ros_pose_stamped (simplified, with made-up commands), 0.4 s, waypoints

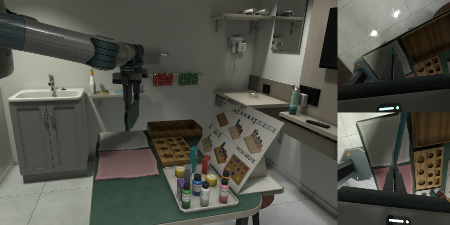R 589 136 209, 0 0 -100, 95 -30 0, 4. L 649 326 210, 0 0 -100, 95 -30 0, 4. Base. Camera 524 -1031 525, 22 94 -28, 98 -22 2
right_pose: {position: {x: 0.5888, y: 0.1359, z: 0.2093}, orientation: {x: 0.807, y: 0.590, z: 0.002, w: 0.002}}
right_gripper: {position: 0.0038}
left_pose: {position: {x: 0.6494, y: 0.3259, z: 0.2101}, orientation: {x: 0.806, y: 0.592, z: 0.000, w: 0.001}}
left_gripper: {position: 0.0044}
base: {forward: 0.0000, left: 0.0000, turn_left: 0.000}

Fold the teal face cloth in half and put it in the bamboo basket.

right_pose: {position: {x: 0.5884, y: 0.1353, z: 0.2098}, orientation: {x: 0.808, y: 0.589, z: 0.001, w: 0.002}}
right_gripper: {position: 0.0000}
left_pose: {position: {x: 0.6492, y: 0.3257, z: 0.2103}, orientation: {x: 0.803, y: 0.596, z: -0.001, w: 0.000}}
left_gripper: {position: 0.0020}
base: {forward: 0.0029, left: 0.1096, turn_left: -0.001}
